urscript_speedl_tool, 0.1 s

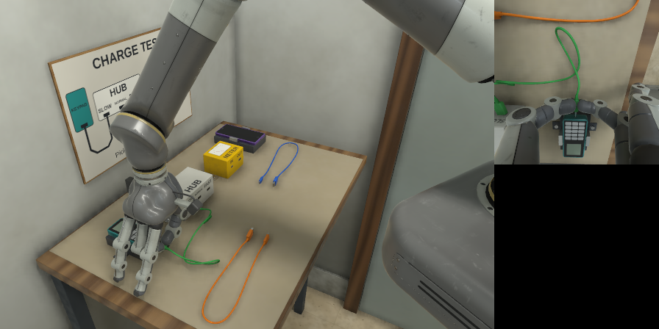R -176 558 554, 0 100 0, -48 0 -88, 1, tips 0 -13 159, 30 104 173, 0 11 161, -30 96 176. Base. Camera 591, 0 54 84, 100 0 0

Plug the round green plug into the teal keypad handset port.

speedl(in_tool([-0.022, 0.003, 0.000, 0.00, 0.00, 0.00]), a=5)
rq_move(255)
set_thumb([0.000, 0.000, 0.000])
set_index([0.000, 0.000, 0.000])
set_middle([0.000, 0.000, 0.000])
set_ring([0.000, 0.000, 0.000])
set_base([0.000, 0.000, 0.00])
